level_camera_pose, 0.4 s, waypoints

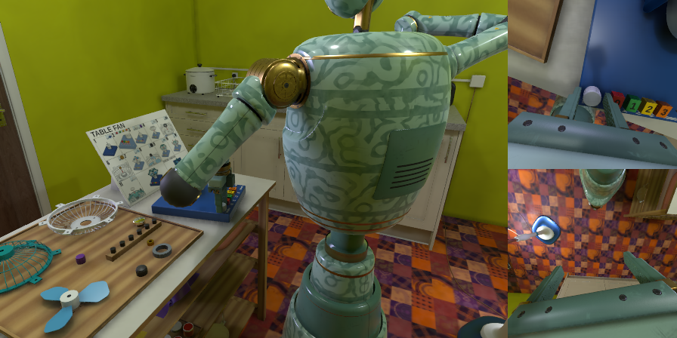R 529 171 1195, -1 100 0, -99 -1 13, 110. L -105 520 937, 1 100 1, 22 -1 98, 41. Base. Camera 573, 0 38 92, 100 0 0
R632543549499600500401499513110 L474630484501600501522499598041 B500500500

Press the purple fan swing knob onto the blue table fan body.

R632543549499600500401499512110 L474626484500600500521500598041
